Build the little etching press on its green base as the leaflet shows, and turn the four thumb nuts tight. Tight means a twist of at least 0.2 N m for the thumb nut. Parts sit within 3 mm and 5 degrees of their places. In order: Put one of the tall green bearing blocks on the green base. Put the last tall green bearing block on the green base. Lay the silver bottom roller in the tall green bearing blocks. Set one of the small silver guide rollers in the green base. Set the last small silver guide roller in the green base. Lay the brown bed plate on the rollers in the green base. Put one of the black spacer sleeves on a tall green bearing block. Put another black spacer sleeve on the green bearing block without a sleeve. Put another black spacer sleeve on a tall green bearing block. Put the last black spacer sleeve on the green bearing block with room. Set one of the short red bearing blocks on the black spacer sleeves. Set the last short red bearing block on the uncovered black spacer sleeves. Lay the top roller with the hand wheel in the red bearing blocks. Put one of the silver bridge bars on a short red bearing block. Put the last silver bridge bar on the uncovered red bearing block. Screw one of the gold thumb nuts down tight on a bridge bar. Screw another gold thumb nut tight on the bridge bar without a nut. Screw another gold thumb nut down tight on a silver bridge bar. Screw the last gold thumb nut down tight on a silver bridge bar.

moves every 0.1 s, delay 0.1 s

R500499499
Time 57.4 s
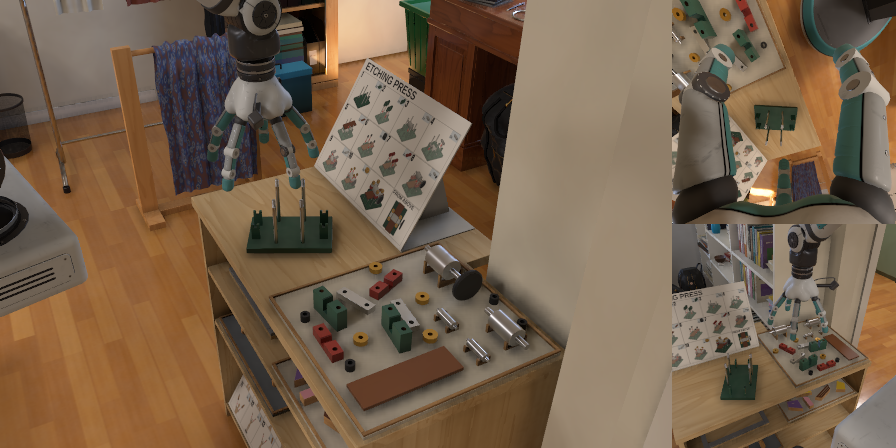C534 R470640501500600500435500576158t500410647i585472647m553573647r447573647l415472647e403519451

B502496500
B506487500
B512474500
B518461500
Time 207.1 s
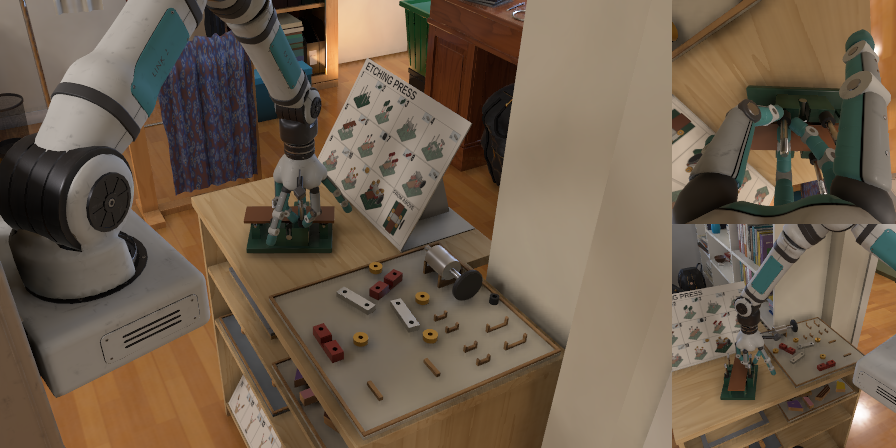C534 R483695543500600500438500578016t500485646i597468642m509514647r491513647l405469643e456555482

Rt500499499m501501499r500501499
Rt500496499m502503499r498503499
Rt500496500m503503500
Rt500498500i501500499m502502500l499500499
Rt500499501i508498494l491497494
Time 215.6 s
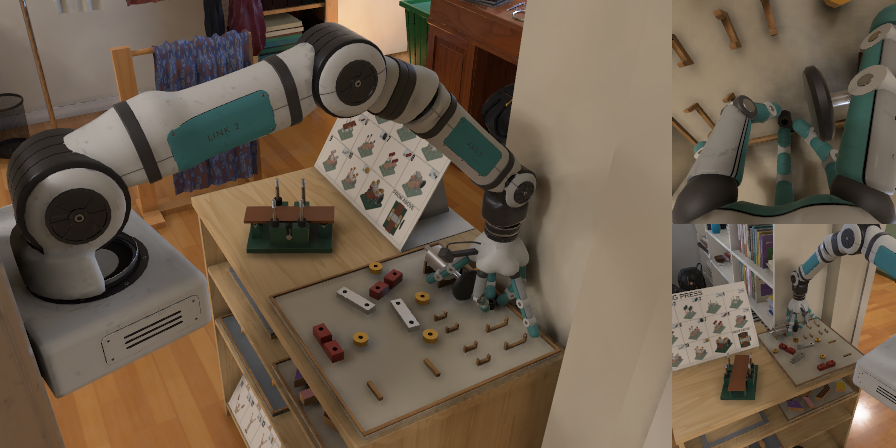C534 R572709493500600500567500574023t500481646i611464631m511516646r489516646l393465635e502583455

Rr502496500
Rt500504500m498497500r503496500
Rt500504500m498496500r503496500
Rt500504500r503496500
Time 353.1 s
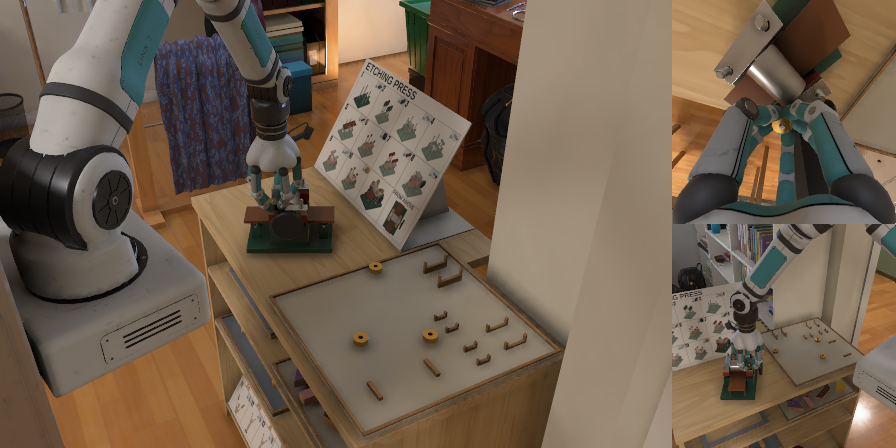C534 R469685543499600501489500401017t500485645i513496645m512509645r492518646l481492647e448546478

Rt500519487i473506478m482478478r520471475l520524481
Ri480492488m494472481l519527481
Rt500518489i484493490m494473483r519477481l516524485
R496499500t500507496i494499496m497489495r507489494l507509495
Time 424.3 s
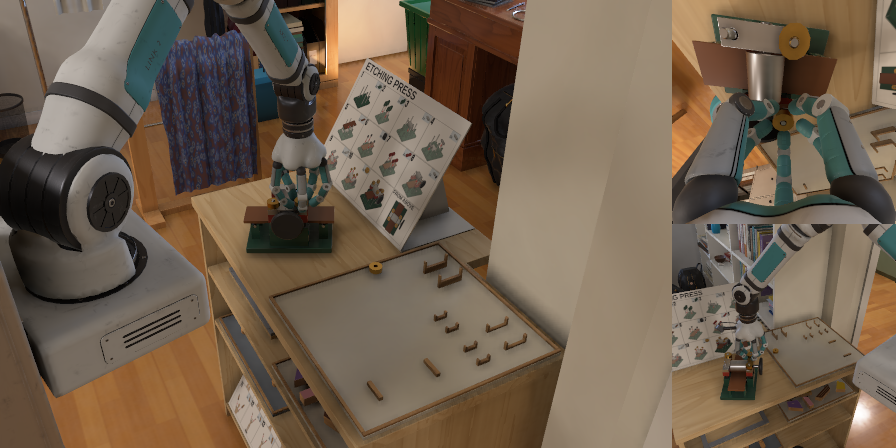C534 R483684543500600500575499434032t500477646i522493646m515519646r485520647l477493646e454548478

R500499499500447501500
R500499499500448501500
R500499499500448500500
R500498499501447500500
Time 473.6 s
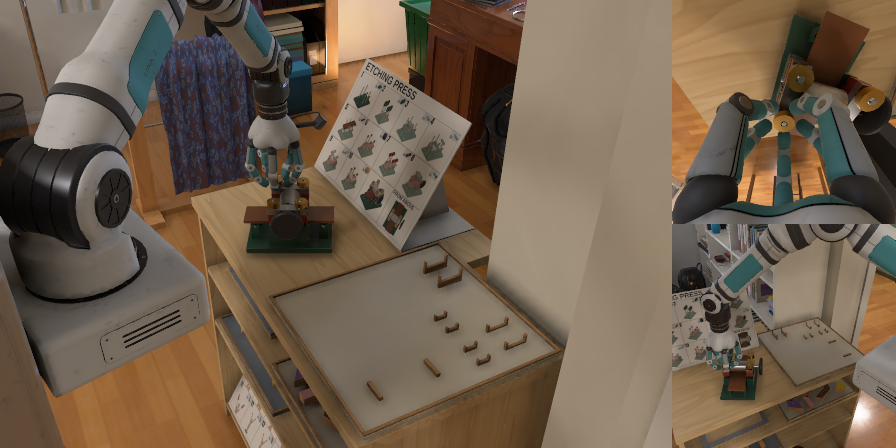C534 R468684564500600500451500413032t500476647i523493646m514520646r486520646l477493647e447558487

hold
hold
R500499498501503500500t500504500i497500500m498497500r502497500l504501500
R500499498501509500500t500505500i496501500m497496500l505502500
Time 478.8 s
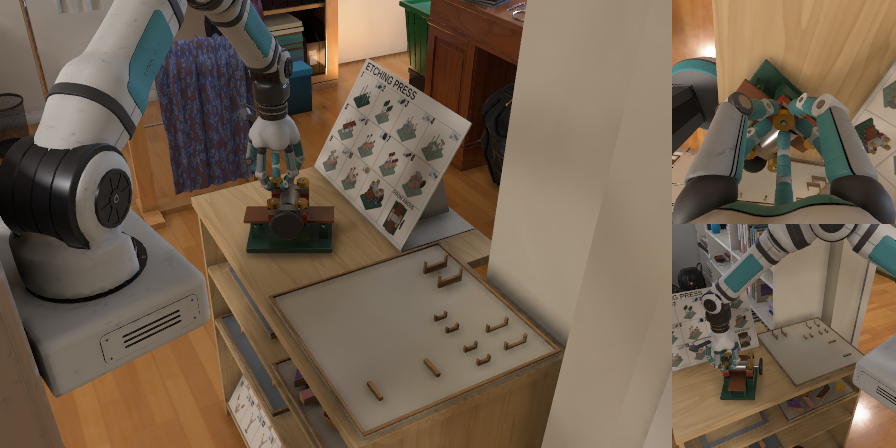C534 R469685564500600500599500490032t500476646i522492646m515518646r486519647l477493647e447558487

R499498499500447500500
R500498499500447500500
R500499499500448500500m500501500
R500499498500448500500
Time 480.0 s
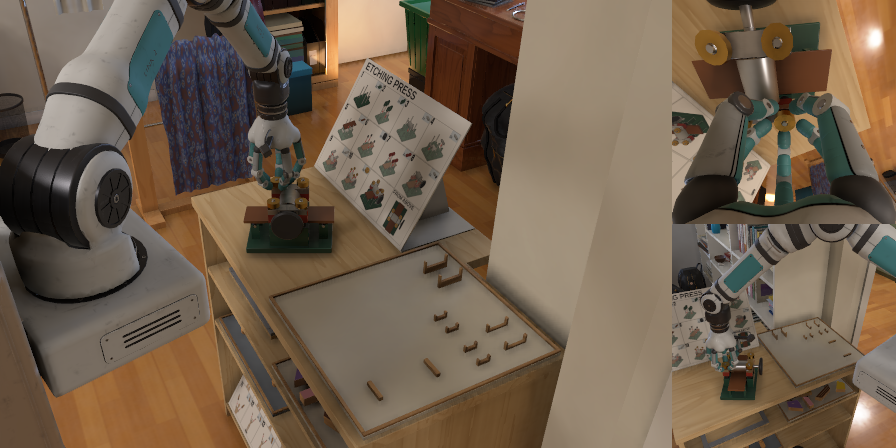C534 R469685564500600500432500573032t500476646i523492646m514520646r486519647l477492647e447558487

R499499499500448500500
R499498499500447500500
R500499498500447500500
R500499498500447500500
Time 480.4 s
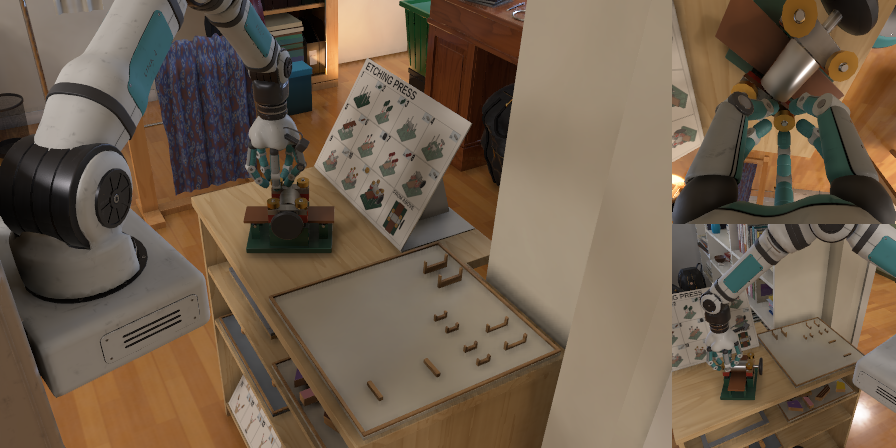C534 R468685564500600499401500514032t500476646i523492646m514520646r486519647l477492647e447558487

R500499499501448500500
R500498499501448500500
R500498498500447500500
R500499498500452500500
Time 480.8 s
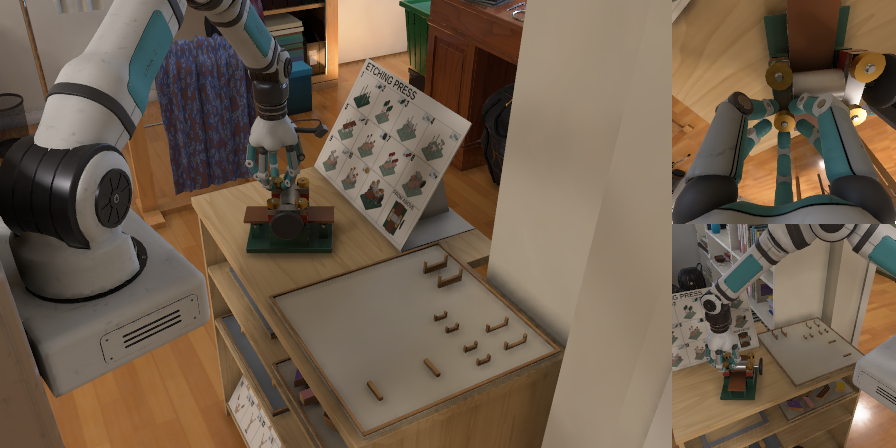C534 R468685564500600500426500433032t500476646i523492646m514520646r486519647l477492647e447558487

R500499499500471500500
R500499499500490500500
hold
hold
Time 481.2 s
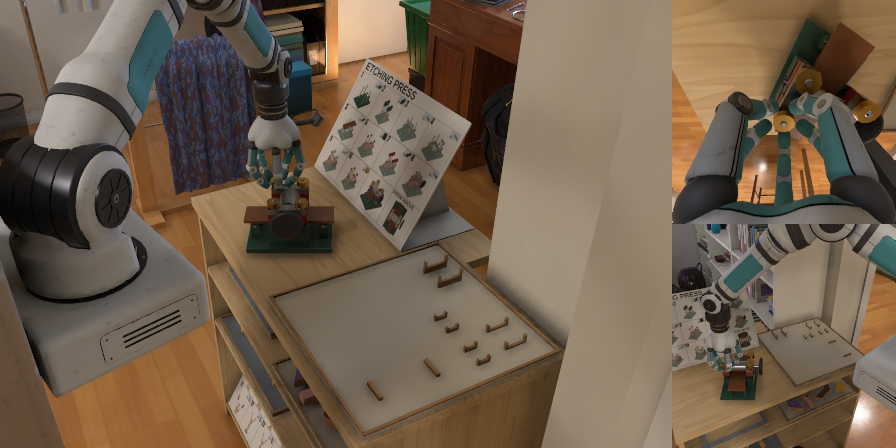C534 R468685564500600500454500411032t500476646i523492646m514520646r486519647l477492647e447558487

R500499498500503500500t500501500i499501500m499499500r501498499l503501499
R500499498500509500500t500504500i496501500m497496500r503496499l505502499
R500499499500526500500r503496500l505502500
R500499499500543500500t500504500i496501500m497496500l504501500
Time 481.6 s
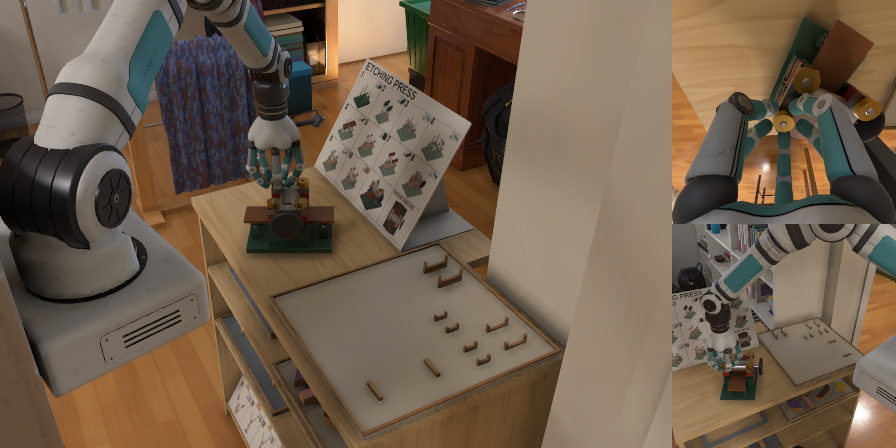C534 R468685564500600500445500416028t500478646i521493646m513518647r487517646l480494646e447558487

R500499499500551500500t500504500i496502500m497496500r503496500l500499500
R500499499501553500500t500504501i496502501m499500500r500499500
R500499499501553500500t500499500i496502500
R500499499500553500500t500503498i497501498m496495497r502495497l505502498
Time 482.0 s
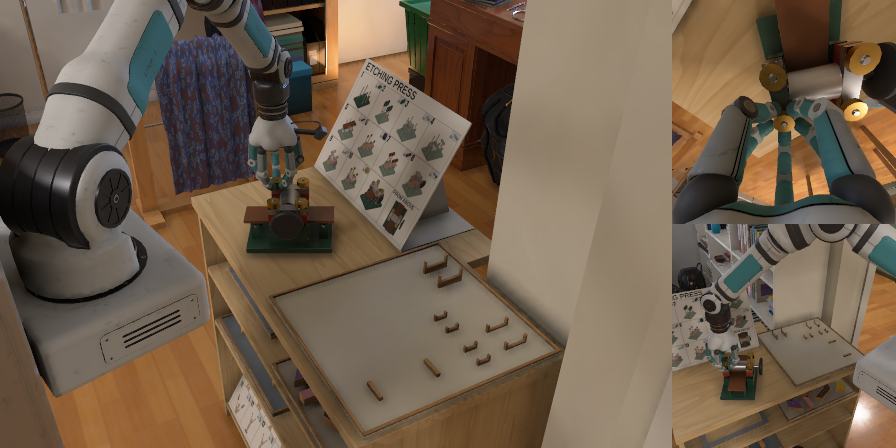C534 R468685564500600500406500467024t500481647i518494647m512516648r489517647l480493647e447558487

R500499499500553500500t500506496i493502495m493491495r506490495l509503496
R500499499500553500500t500509495i489504492m491488492r508487492l513505493
R500498499500553500500i489505493m491489493l511504495
R500498499500553500500r506488493
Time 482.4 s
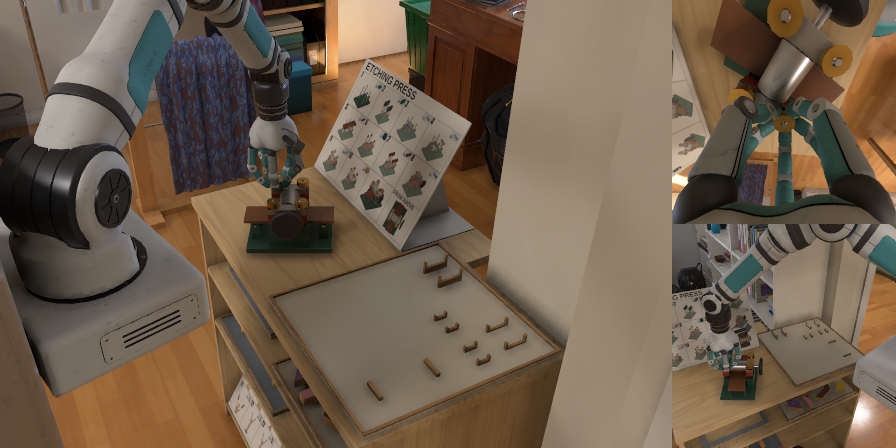C534 R468685564500600500410500543022t500481646i517493646m512515647r490516647l483494646e447558487

R500498499500552500500l511503495
R500498499500552500500i490506494
R500498499500553500500
R501498499500553500500
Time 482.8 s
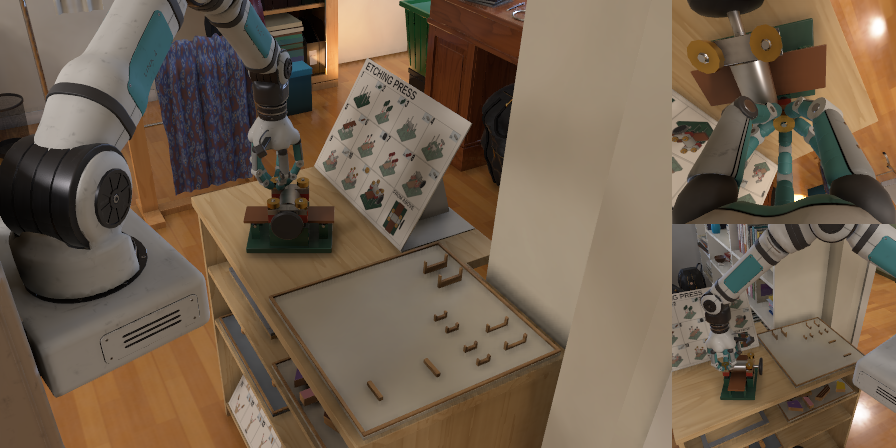C534 R468685564500600500465500594021t500482646i516493646m512515646r490516647l483494646e447558487

R501498499500553500500
R501498499500553500500
R501498499500553500500
R501498499501553500500
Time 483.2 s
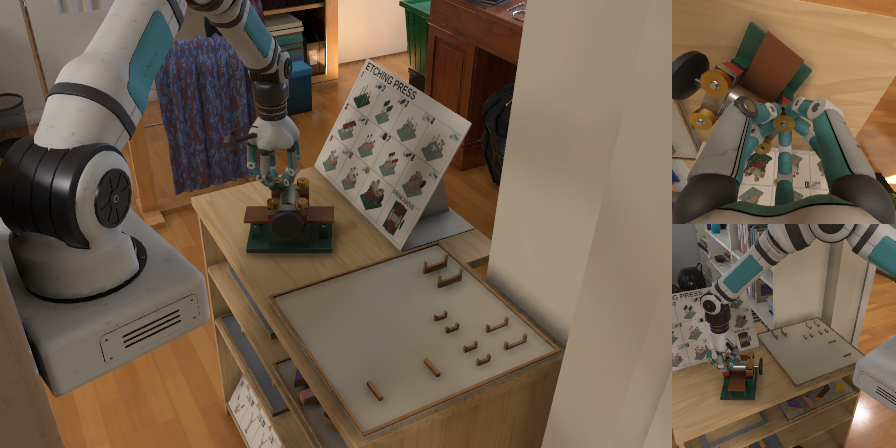C534 R468685564500600499550501587021t500481646i517493646m512514646r490516646l483494646e447558487

R501498499501553500500
R501498499500553500500i491507495m492491494r505488494l511503494
R501498499500553500500
R500498498500553500500
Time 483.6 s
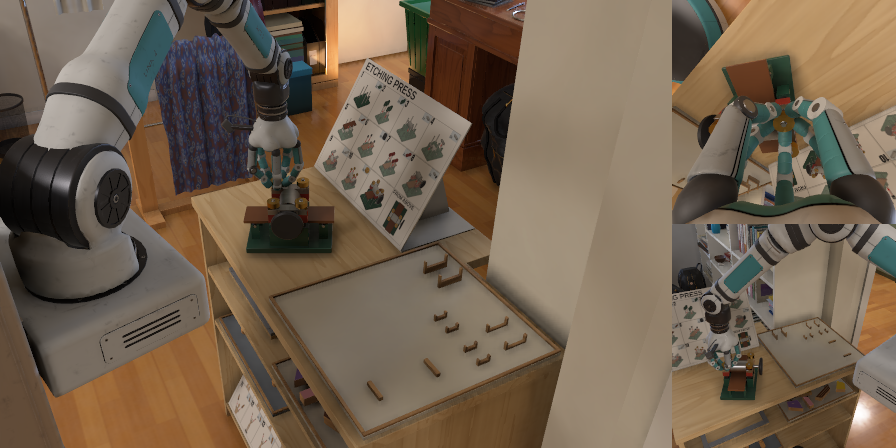C534 R468685564500600500593500536021t500481646i517493646m511514646r490516646l483494646e447558487

R500498498500553500500
R500498498500553500500
R500498498500553500500
R500498498500553500500
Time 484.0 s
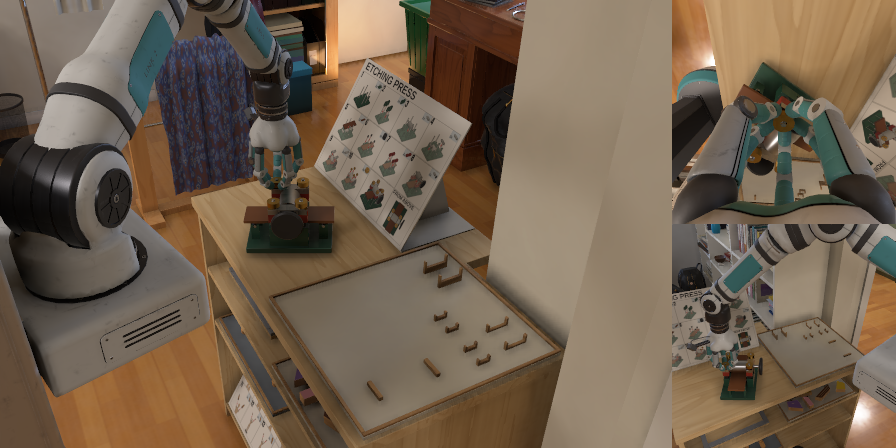C534 R468685564500600500591500460021t500481646i517494646m511514646r490516647l483493646e447558487

R500498498500553499500
R500498498500553499500
R500498499501552500500
R500498499501548500500
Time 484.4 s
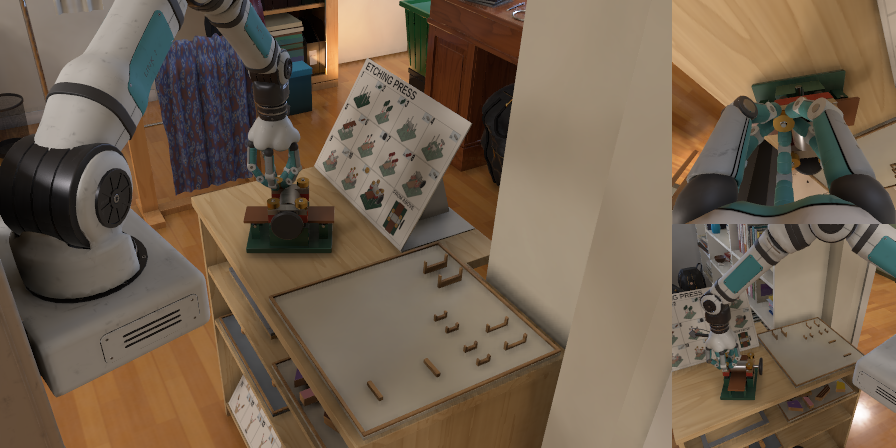C534 R468685564500600500536500407021t500481646i517494646m511515646r490516647l483493646e447558487

R500498499500529500500
R500498499500510500500m493490494l512504493
hold
hold
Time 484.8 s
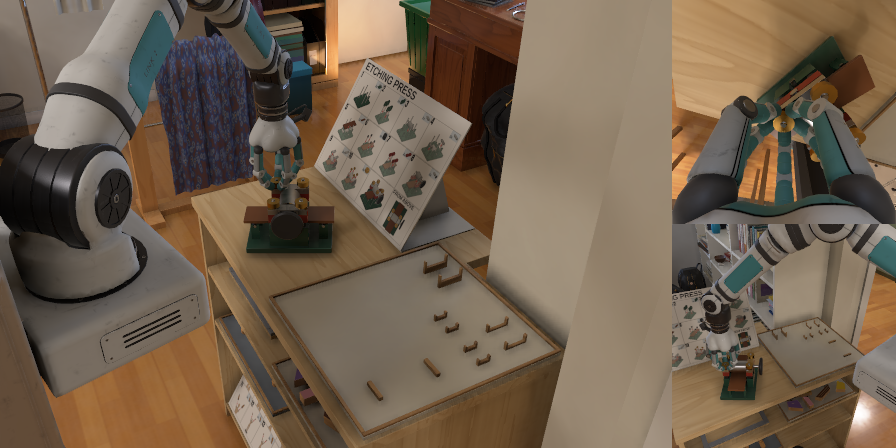C534 R468685564500600500492500400021t500481646i517494646m511515646r490516647l483493646e447558487

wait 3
R500497499
Rm494489493
hold
hold
R500497499500499500500t500506498i494504497m495492496r505491496l509503496
R500497499500498500500t500502499i498501499m499498499r501497499l503501499
R500497499500496500500t500499500i501500500m500501500r500501500l499500500
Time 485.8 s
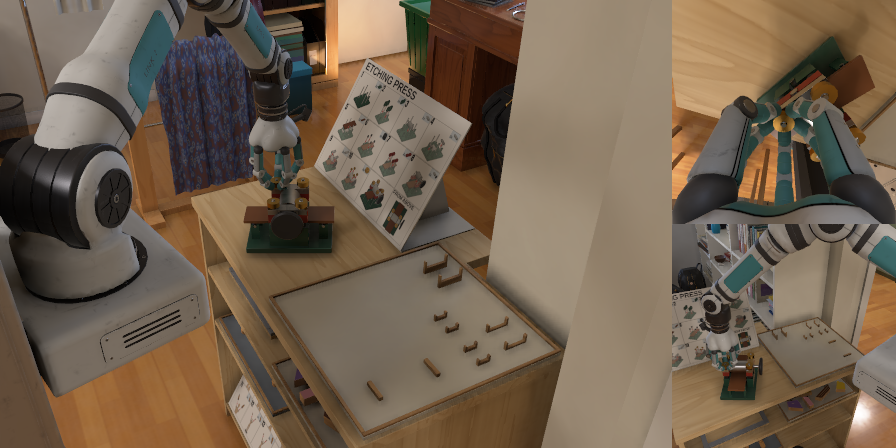C534 R468685564500600500493500400022t500481646i517494646m511515647r489516647l483493646e447558487

R500498499500491500500
R500498498500474500500t500499499m501500499r500500499l499500499
R500499498500456500500i501499499m501500499r500500499
R500499498501448500500t500497500i503499500m502501500r498502500l497499500
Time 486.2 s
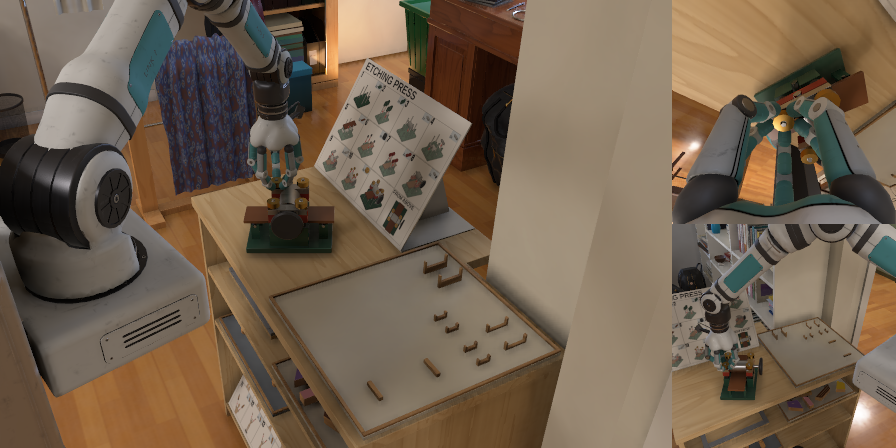C534 R468685564500600500521500402025t500480646i518494647m512517647r489517647l481492646e447558487

R500499498500447500500i503498500m502502500r498503500
R500499499500446500500t500498500l498500500
R500499499500446500500t500499500i502499500m501502500
R500499499500446500500r499500500
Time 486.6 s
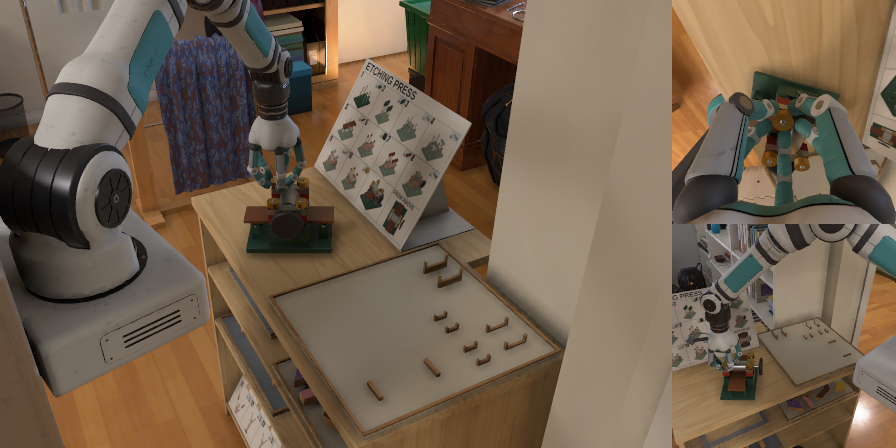C534 R469685564500600500589500454031t500477646i521492646m514518646r487520647l478492646e447558487

R500499498500446500500
R499499498500446500500i501501500l499500500
R500498499500446500500
R500499499500446500500
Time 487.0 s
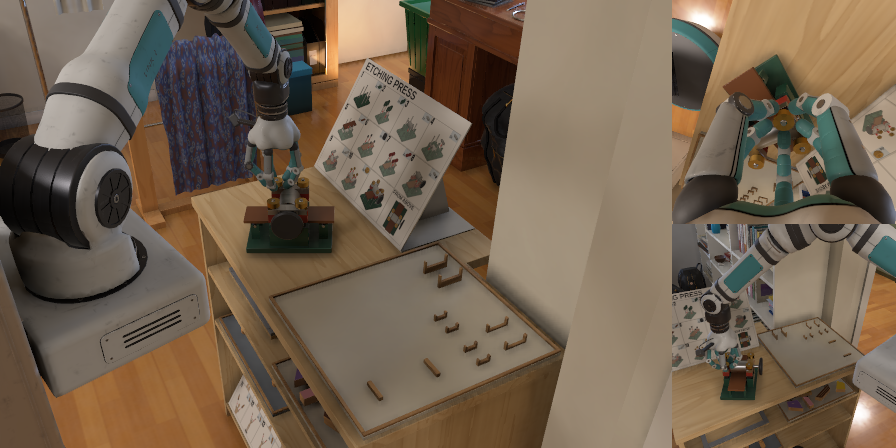C534 R468685564500600500595500532032t500477646i522493646m514519647r486519647l478492646e447558487

R500499499500446501500
R500499498500446501500
R500498499500447500500
R500499499500447500500
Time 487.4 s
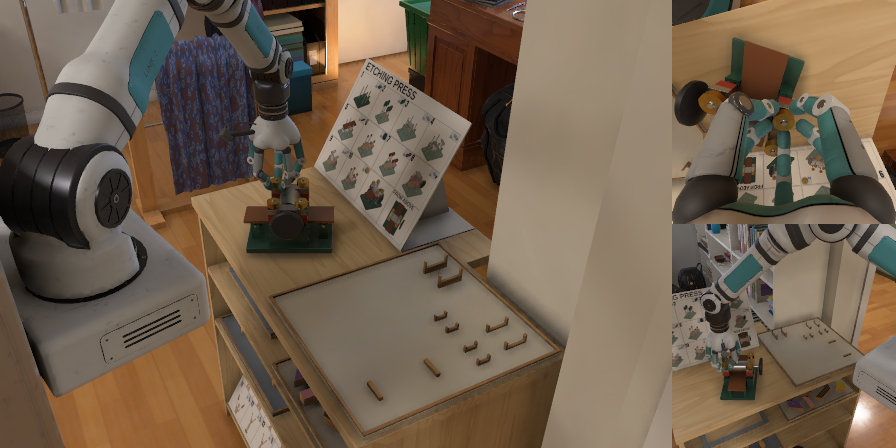C534 R469685564500600500544501590032t500477646i523493646m514519647r486519647l477492646e447558487

R499499499500446500500
R500499498500446500500
R500498498501446500500
R500498499501446500500
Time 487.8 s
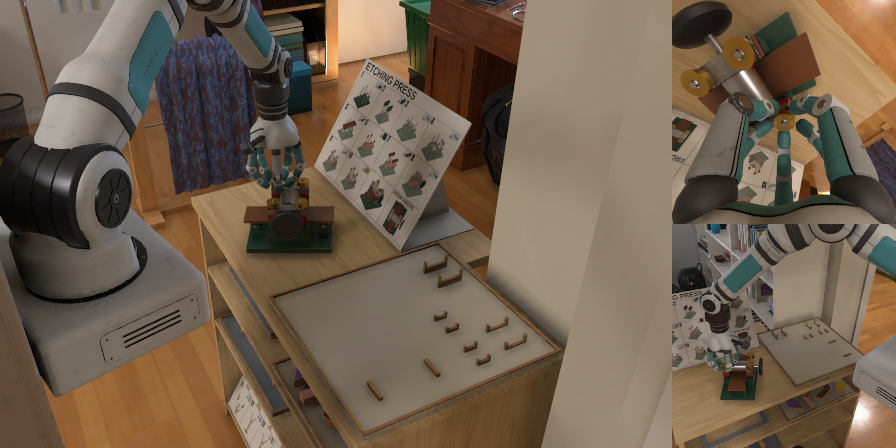C534 R468685564500600499476501597032t500477646i523493646m514519647r486519647l477492646e447558487

R500499499500446500500
R500499499500446500500
R500499499500446500500
R500498498500446500500
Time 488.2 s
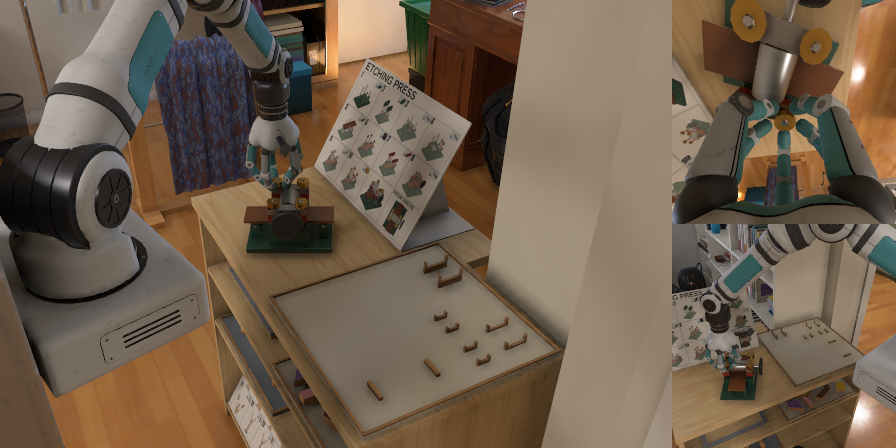C534 R469685564500600500409500542032t500477646i523493646m514519647r486519647l477492646e447558487

R499499498500446500500
R499499499501446500500
R500499499501446500500
R500498498500447500500
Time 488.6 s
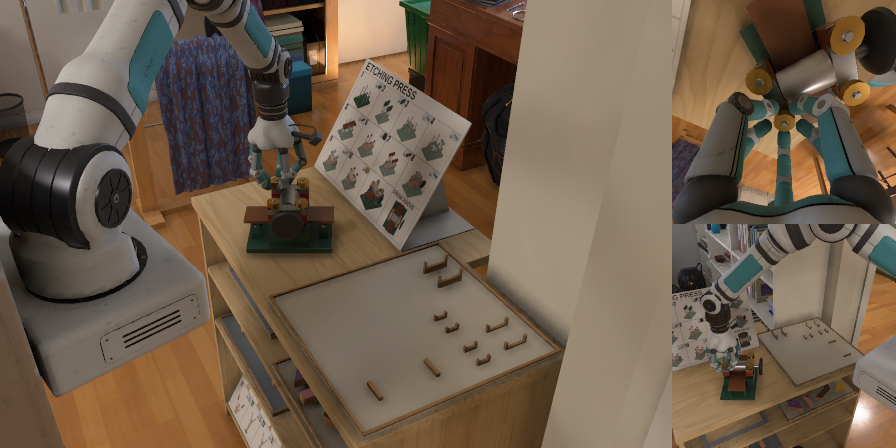C534 R468685564500600500407500464032t500477646i523493646m514519647r486519647l477492646e447558487

R500499498500447500500
R500499499500456500500
R500499499500477500500
R500498499501493500500
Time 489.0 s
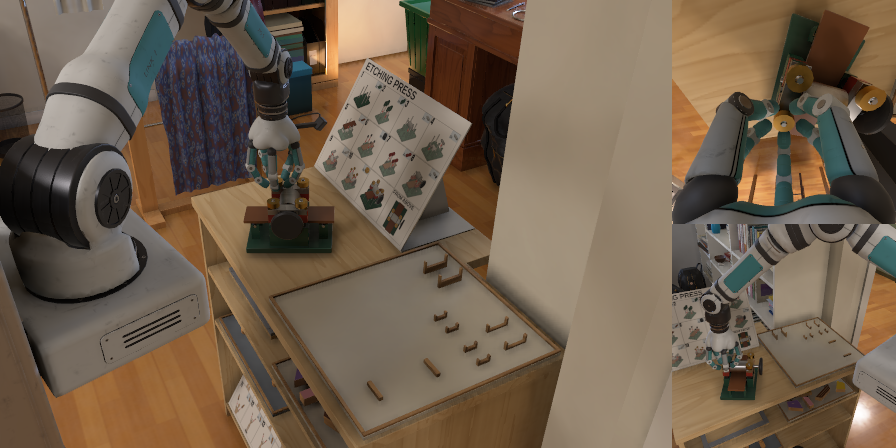C534 R468685564500600499443500418032t500477646i523493646m514519647r486519647l477492646e447558487

hold
hold
R500499498500504500500t500502500i497501500m498498500r502497499l502501500
R500499498500509500500t500504500i496501500m497496500r503495499l503502500
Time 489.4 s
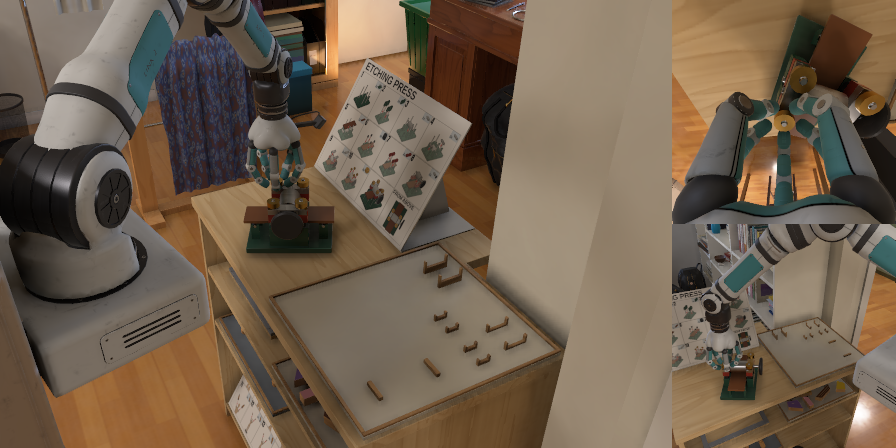C534 R468685564500600500442500419031t500477646i522493646m514519647r486519647l478492646e447558487

R500499499500526500500i496501500r503495500l504502501
R500499499500543500500t500504500i495501500m497496500r503496500l504501500
R500499499500551500500t500504500i495501500m500499500r500501500l504501500
R500499499500552500500t500504500i498501500r499500499l505502500
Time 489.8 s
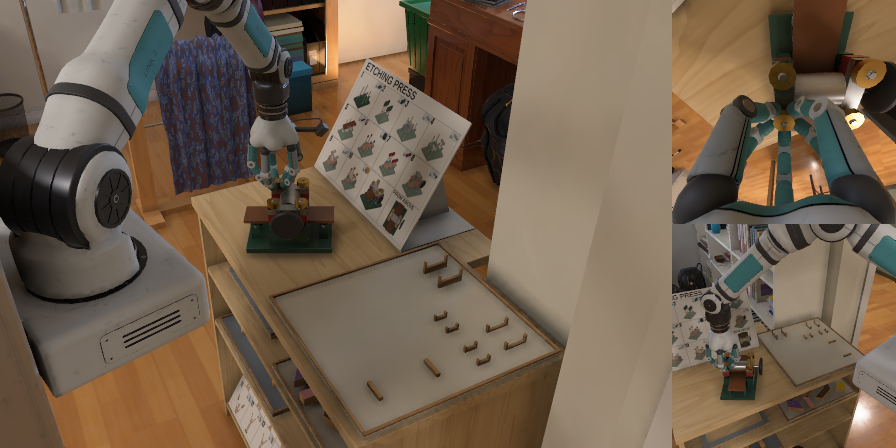C534 R468685564500600500408500460024t500481647i518493647m512516647r489517648l481494647e447558487

R500499499500552500500t500506497i491504495m493491495r507489494l510503495
R499499499500553500500t500514491i478508485m484480485r515478485l522506486
R499499499500553500500t500521485i469511475m478472474r521471476l531508476
R500499499500553500500i469512475
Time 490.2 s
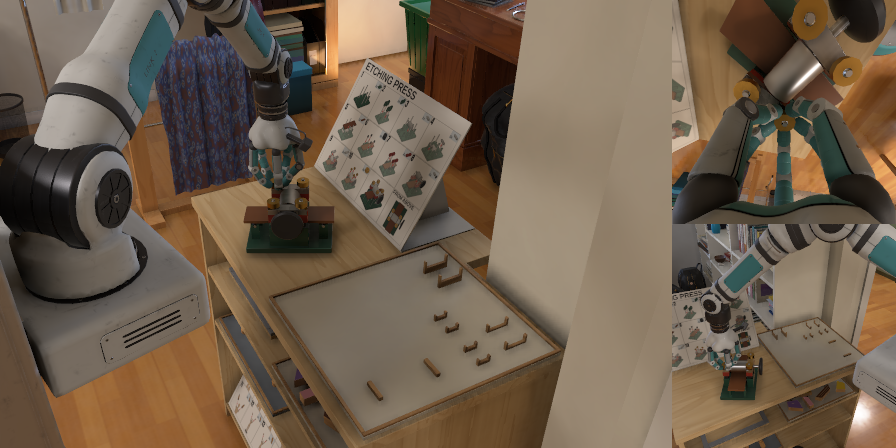C534 R468685564500600500403500526020t500483646i517493646m512514647r489514646l483495646e447558487

R500498499500553500500i470514476m478475476r520475477
R500498499500553500500i471514477r520475478
R500498499500552500500l530507478
R500498499500552500500
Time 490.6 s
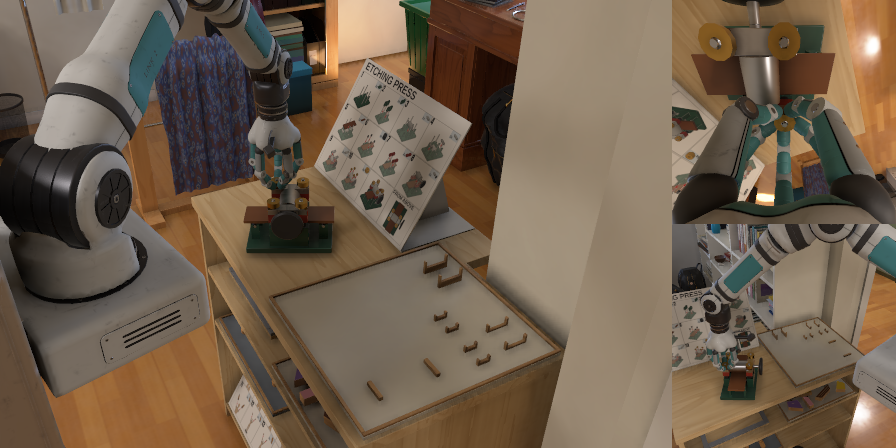C534 R468685564500600500450500586019t500483645i516492646m512514646r489514646l484496646e447558487

R500498499500553500500
R500498499500553500500i471515476r521476478l530506478
R500498500500553500500
R500498500500553500500
